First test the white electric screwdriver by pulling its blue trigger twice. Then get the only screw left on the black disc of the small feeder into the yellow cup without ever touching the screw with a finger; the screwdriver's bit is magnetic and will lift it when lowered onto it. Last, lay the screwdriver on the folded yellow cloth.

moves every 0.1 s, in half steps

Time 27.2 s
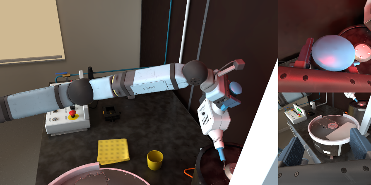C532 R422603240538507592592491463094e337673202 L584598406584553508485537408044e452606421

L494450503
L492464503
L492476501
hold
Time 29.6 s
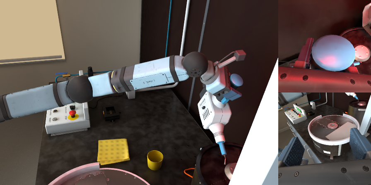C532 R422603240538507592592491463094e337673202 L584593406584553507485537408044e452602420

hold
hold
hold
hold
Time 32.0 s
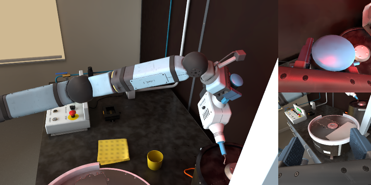C532 R422603240538507592592491463094e337673202 L584593406584553507485537408044e452602420

hold
hold
hold
hold
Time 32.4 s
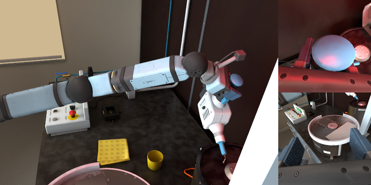C532 R422603240538507592592491463094e337673202 L584593406584553507485537408044e452602420

hold
hold
hold
L485488507504504502500
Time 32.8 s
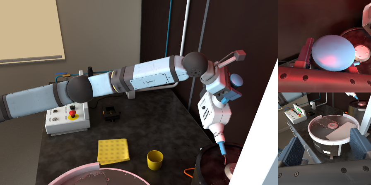C532 R422603240538507592592491463094e337673202 L583593406584553507484537408044e452602420

L479488516504508500500
L465490535504512500500
L454494546504516500500
L447502554504522500500
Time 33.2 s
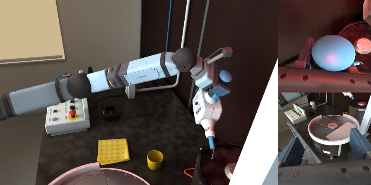C532 R422603240538507592592491463094e337673202 L577594414585553498475536410044e448607434

L448512552504528498500
L452526548504532498500
L457540541504536498500
L459548535504536498500
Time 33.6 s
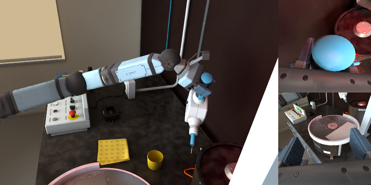C532 R422603240538507592592491463094e337673202 L568603424582551476454536419044e439615452

L461550533506536498500
L461552531506536498500
L461552533504536498500
L459554533504536496500
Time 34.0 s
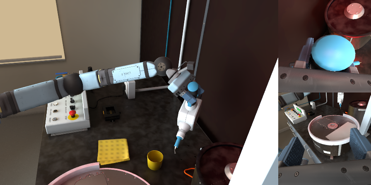C532 R422603240538507592592491463094e337673202 L561617430573550454434536434044e432622462

L461554535504536496500
L461552533504534496500
L463550531504532496500
L466552527504526496500
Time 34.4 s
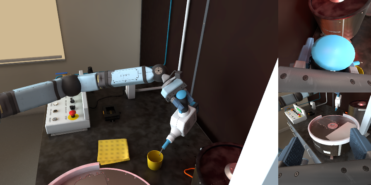C532 R422603240538507592592491463094e337673202 L554632437560549436420537453044e427626467

L470552526504518496500
L474548520504512496500e485506517
L481542512504508498500e487506511
L488534505e491506507
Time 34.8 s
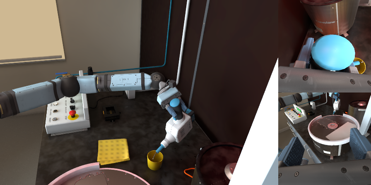C532 R422603240538507592592491463094e337673202 L550644440554548431416537460044e424629470

L494526503e492504505
L496514502e496500504
L494504502e496500504
Le496500504
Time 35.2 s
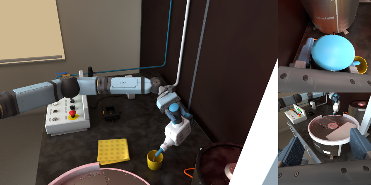C532 R422603240538507592592491463094e337673202 L549650440554549432416537460043e424630470

hold
hold
L496488502504500494500
hold
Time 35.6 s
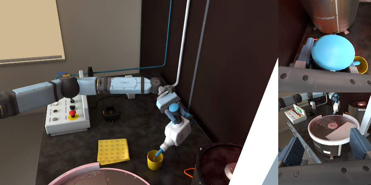C532 R422603240538507592592491463094e337673202 L550650440555549432417538460043e424630470

L496488502502500494500
L496488500
hold
hold
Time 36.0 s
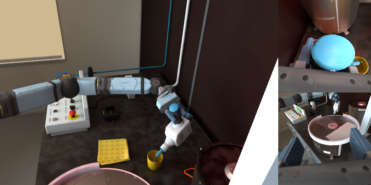C532 R422603240538507592592491463094e337673202 L550650440555548431417538460043e424630470

hold
hold
L498488500
hold
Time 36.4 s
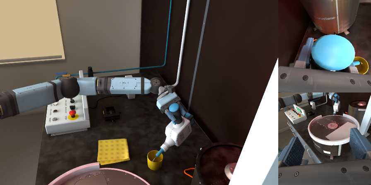C532 R422603240538507592592491463094e337673202 L550650440555548432417538460043e424630470

L496488500
hold
hold
hold
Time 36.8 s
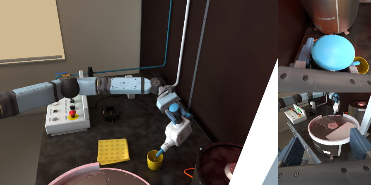C532 R422603240538507592592491463094e337673202 L550650440555548431417538460043e424631470

hold
hold
hold
hold
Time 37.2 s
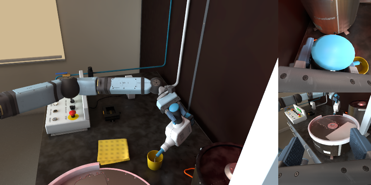C532 R422603240538507592592491463094e337673202 L550650440555548431417538460043e424630470

hold
hold
hold
hold
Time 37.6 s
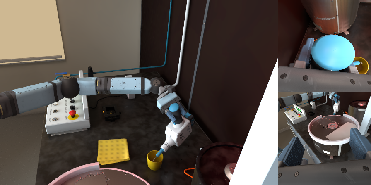C532 R422603240538507592592491463094e337673202 L550650440555548431417538460043e424630470

hold
hold
hold
hold
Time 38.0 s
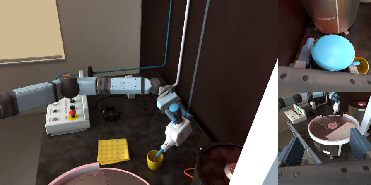C532 R422603240538507592592491463094e337673202 L550650440555548431417538460043e424630470

hold
hold
hold
hold
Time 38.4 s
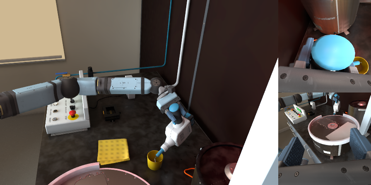C532 R422603240538507592592491463094e337673202 L550650440555548431417538460043e424630470

hold
hold
hold
hold
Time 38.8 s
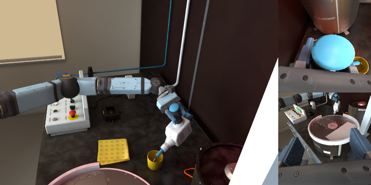C532 R422603240538507592592491463094e337673202 L550650440555548431417538460043e424630470

hold
hold
hold
hold
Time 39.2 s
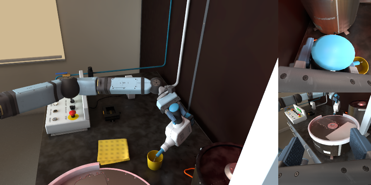C532 R422603240538507592592491463094e337673202 L550650440555548431417538460043e424630470

hold
hold
hold
hold
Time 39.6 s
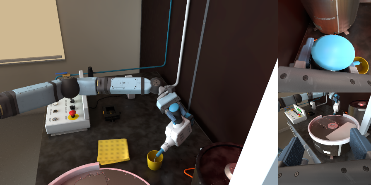C532 R422603240538507592592491463094e337673202 L550650440555548431417538460043e424630470

hold
hold
hold
hold
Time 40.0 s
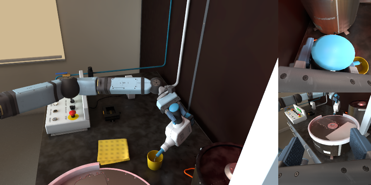C532 R422603240538507592592491463094e337673202 L550650440555548431417538460043e424630470

hold
hold
hold
hold
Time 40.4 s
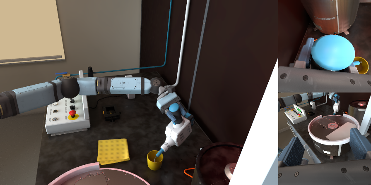C532 R422603240538507592592491463094e337673202 L550650440555548431417538460043e424630470

hold
hold
hold
hold
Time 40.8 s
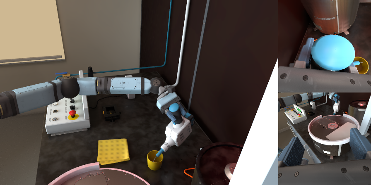C532 R422603240538507592592491463094e337673202 L550650440555548431417538460043e424630470

hold
hold
hold
hold
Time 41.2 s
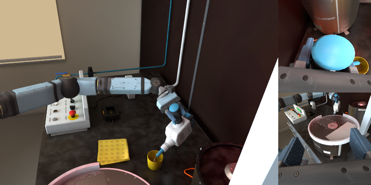C532 R422603240538507592592491463094e337673202 L550650440555548431417538460043e424630470

hold
hold
hold
hold
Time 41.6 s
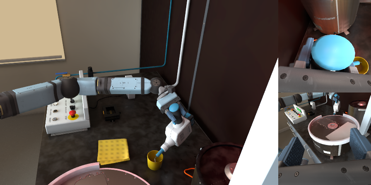C532 R422603240538507592592491463094e337673202 L550650440555548431417538460043e424630470

hold
hold
hold
hold
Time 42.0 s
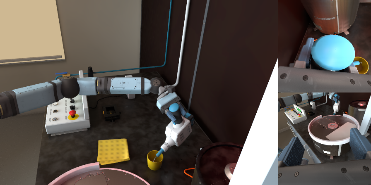C532 R422603240538507592592491463094e337673202 L550650440555548431417538460043e424630470

hold
hold
hold
hold
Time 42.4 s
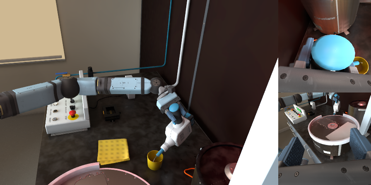C532 R422603240538507592592491463094e337673202 L550650440555548431417538460043e424630470

hold
hold
hold
hold
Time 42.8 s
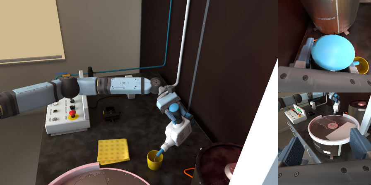C532 R422603240538507592592491463094e337673202 L550650440555548431417538460043e424630470

hold
hold
hold
hold
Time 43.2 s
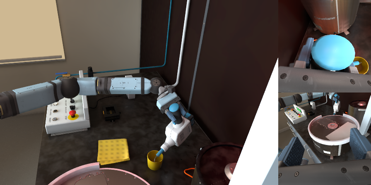C532 R422603240538507592592491463094e337673202 L550650440555548431417538460043e424630470

hold
hold
hold
hold
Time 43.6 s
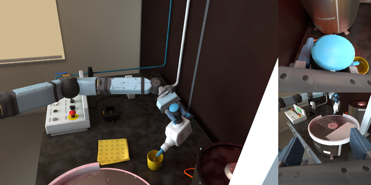C532 R422603240538507592592491463094e337673202 L550650440555548431417538460043e424630470

hold
hold
hold
hold
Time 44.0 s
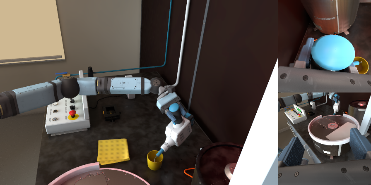C532 R422603240538507592592491463094e337673202 L550650440555548431417538460043e424630470

hold
hold
hold
hold
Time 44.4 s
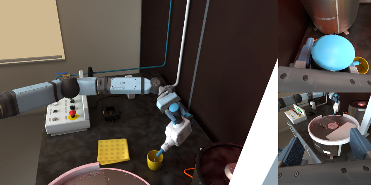C532 R422603240538507592592491463094e337673202 L550650440555548431417538460043e424630470

hold
hold
hold
hold
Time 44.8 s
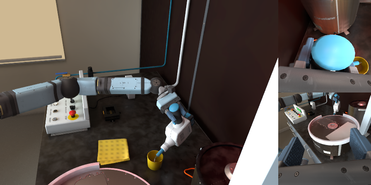C532 R422603240538507592592491463094e337673202 L550650440555548431417538460043e424630470

hold
hold
hold
hold
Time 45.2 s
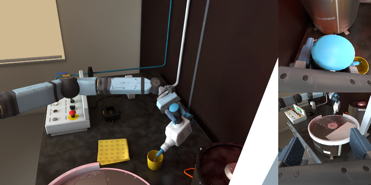C532 R422603240538507592592491463094e337673202 L550650440555548431417538460043e424630470

hold
hold
hold
hold
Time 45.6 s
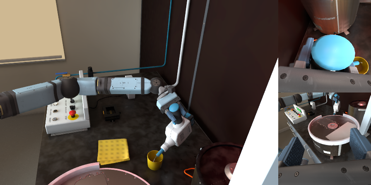C532 R422603240538507592592491463094e337673202 L550650440555548431417538460043e424630470

hold
hold
hold
hold
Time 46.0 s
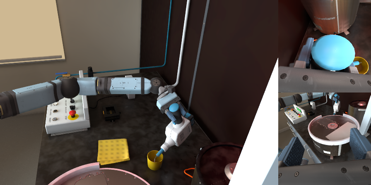C532 R422603240538507592592491463094e337673202 L550650440555548431417538460043e424630470

hold
L496490498
L498490494
L497492486
